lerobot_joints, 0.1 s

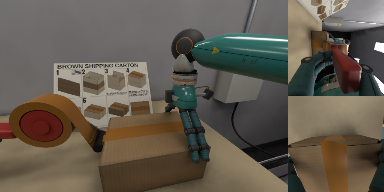R joints 66 34 -51 89 -116 101 50, 480 -104 83, 0 -2 -100, -99 -16 1, 126, tips 0 -100 127, 12 100 130, -12 100 130. L joints 49 82 -93 81 31 80 -147, 393 327 148, 30 -95 9, -3 8 100, 16, tips 0 19 146, 12 -14 146, -12 -15 144. Torso joints 483. Base. Head 0 20. Camera 201 0 300, 94 0 -34, 0 -100 0
{"right_j1.pos": 65.6, "right_j2.pos": 33.6, "right_j3.pos": -50.8, "right_j4.pos": 88.7, "right_j5.pos": -115.6, "right_j6.pos": 100.9, "right_j7.pos": 49.6, "right_grip.pos": 100, "right_thumb_x.pos": 0.0, "right_thumb_y.pos": -99.9, "right_thumb_z.pos": 127.2, "right_index_x.pos": 11.5, "right_index_y.pos": 100.1, "right_index_z.pos": 130.1, "right_middle_x.pos": -11.5, "right_middle_y.pos": 100.4, "right_middle_z.pos": 129.8, "left_j1.pos": 49.4, "left_j2.pos": 82.0, "left_j3.pos": -93.3, "left_j4.pos": 80.8, "left_j5.pos": 31.3, "left_j6.pos": 80.3, "left_j7.pos": -146.7, "left_grip.pos": 13, "left_thumb_x.pos": 0.0, "left_thumb_y.pos": 18.6, "left_thumb_z.pos": 145.7, "left_index_x.pos": 11.5, "left_index_y.pos": -14.4, "left_index_z.pos": 145.6, "left_middle_x.pos": -11.5, "left_middle_y.pos": -15.0, "left_middle_z.pos": 144.3, "t1.pos": 483.4, "forward.pos": 0.0, "left.pos": 0.0, "turn_left.pos": 0.0, "pan.pos": -0.1, "tilt.pos": 20.1}

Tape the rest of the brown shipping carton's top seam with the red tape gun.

{"right_j1.pos": 65.5, "right_j2.pos": 33.4, "right_j3.pos": -51.0, "right_j4.pos": 88.9, "right_j5.pos": -116.0, "right_j6.pos": 100.5, "right_j7.pos": 49.9, "right_grip.pos": 100, "right_thumb_x.pos": 0.0, "right_thumb_y.pos": -96.3, "right_thumb_z.pos": 130.1, "right_index_x.pos": 11.5, "right_index_y.pos": 97.7, "right_index_z.pos": 132.3, "right_middle_x.pos": -11.5, "right_middle_y.pos": 99.3, "right_middle_z.pos": 130.9, "left_j1.pos": 49.1, "left_j2.pos": 81.9, "left_j3.pos": -92.8, "left_j4.pos": 82.1, "left_j5.pos": 32.5, "left_j6.pos": 79.8, "left_j7.pos": -147.1, "left_grip.pos": 1, "left_thumb_x.pos": 0.0, "left_thumb_y.pos": -7.2, "left_thumb_z.pos": 132.7, "left_index_x.pos": 11.5, "left_index_y.pos": 2.8, "left_index_z.pos": 139.6, "left_middle_x.pos": -11.5, "left_middle_y.pos": 2.1, "left_middle_z.pos": 137.6, "t1.pos": 483.2, "forward.pos": 0.0, "left.pos": 0.0, "turn_left.pos": 0.0, "pan.pos": -0.1, "tilt.pos": 20.0}
